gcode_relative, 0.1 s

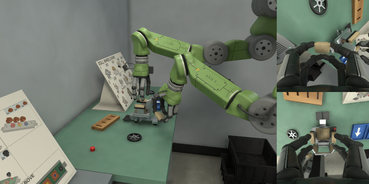R 568 -101 934, 1 0 -100, 4 -100 0, 61, tips 19 -39 147, 18 38 147, -18 38 147, -18 -38 147. L 452 -25 885, 37 -27 -89, 74 -50 46, 38, tips 18 25 146, 18 -29 146, -18 -5 140, -18 5 140. Base. Camera 255 813 1245, 32 -90 -29, -94 -34 -1

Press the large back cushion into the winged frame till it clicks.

T1 G91 G1 X0.3 Y-0.2 Z-5.7 A0.0 B0.0 C0.0 S61.2
T2 G91 G1 X1.0 Y-8.1 Z3.1 A4.2 B-5.3 C-3.6 S23.4
